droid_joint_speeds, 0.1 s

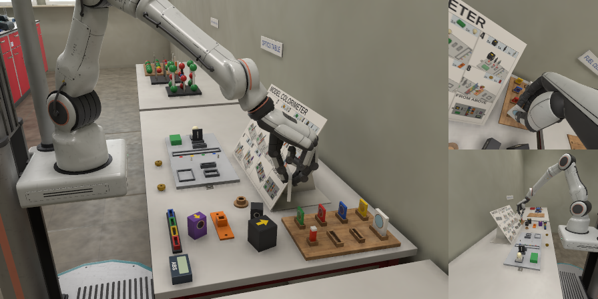R joints 37 18 106 26 27 -55, 606 -323 146, 1 -1 -100, 96 -28 1, 4, tips 22 52 176, 32 79 176, 9 76 178, -15 61 79, -31 59 72. Torso joints 471. Base. Camera 248 -1117 592, 21 89 -40, 97 -23 -1

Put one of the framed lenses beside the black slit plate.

[-0.30, -0.55, 0.68, -0.75, -0.45, 1.46, 1.00, 0.000, 0.000, 0.000, 0.000, 0.000, 0.000, 0.000, 0.000, 0.000, 0.000, 0.000, 0.000, 0.000, 0.000, 0.000, 0.000, 0.000, 0.000, 0.00]
